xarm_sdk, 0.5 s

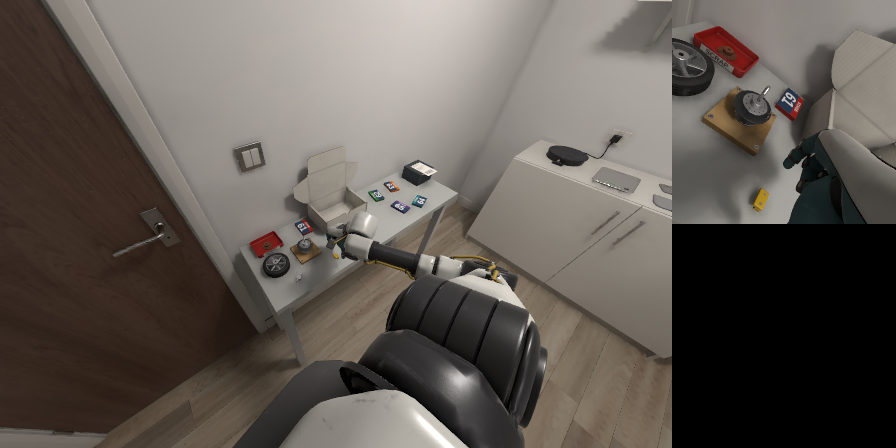R 392 -460 55, 0 0 -100, 98 -21 0, 45, tips 15 6 125, 15 88 126, 6 43 74, -10 40 66, -21 39 60. Base. Head -48 45. Camera 49 -67 708, 47 -53 -71, -75 -67 1
arm.set_servo_cartesian([392.0, -460.1, 55.4, 179.7, -0.1, 78.1])
arm.set_gripper_position(396)
arm.move_thumb(15.4, 6.1, 124.5)
arm.move_index(15.1, 88.0, 125.8)
arm.move_middle(6.3, 43.5, 73.9)
arm.move_ring(-9.7, 40.4, 66.0)
arm.move_little(-21.1, 39.1, 59.8)
base.move(0.0, 0.0, 0.0)
head.move(-48.3, 44.5)

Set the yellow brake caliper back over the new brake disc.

arm.set_servo_cartesian([392.2, -458.5, 35.5, 180.0, -0.1, 75.3])
arm.set_gripper_position(215)
arm.move_thumb(15.3, 20.7, 123.7)
arm.move_index(15.0, 73.6, 124.8)
arm.move_middle(6.3, 43.5, 74.0)
arm.move_ring(-9.7, 40.4, 65.0)
arm.move_little(-20.6, 39.1, 59.7)
base.move(0.0, 0.1, 0.0)
